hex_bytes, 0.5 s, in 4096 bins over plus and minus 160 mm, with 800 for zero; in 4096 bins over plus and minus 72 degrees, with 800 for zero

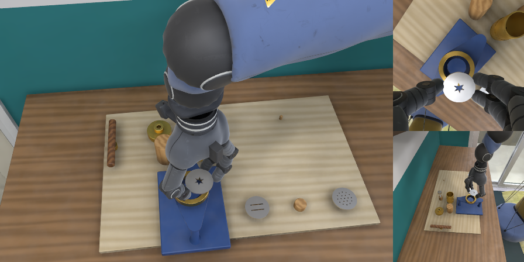R -4 607 333, 1 100 0, 73 0 68, 44, tips 0 -35 177, 15 32 179, -15 32 178. Camera 1551, -1 81 59, 100 1 0

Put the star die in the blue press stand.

8F47A88F2800800800CF1800800800800800800800800800
